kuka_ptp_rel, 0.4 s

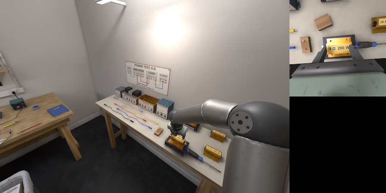R joints 20 24 34 112 -49 39 -102, 570 16 115, 34 -21 -91, -53 -85 0, 70. Torso joints 494. Base. Camera 22 163 684, 87 13 -47, 14 -99 0

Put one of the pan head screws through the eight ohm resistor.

PTP_REL {A1 -3.19, A2 9.88, A3 4.34, A4 -16.34, A5 9.69, A6 13.77, A7 -8.06}
GRIP(29.5)
